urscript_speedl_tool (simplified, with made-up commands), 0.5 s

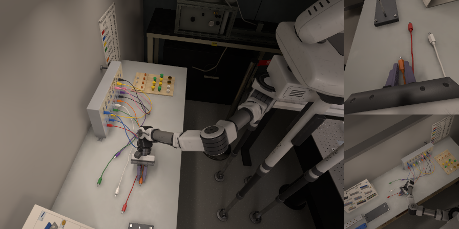R -68 943 428, -4 70 -71, -100 0 6, 16. Base. Camera 1760, 6 74 67, 100 -9 0

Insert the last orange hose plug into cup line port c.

speedl(in_tool([0.022, 0.005, -0.049, 0.00, -0.01, 0.02]), a=5)
rq_move(255)
set_base([0.000, 0.000, 0.000])
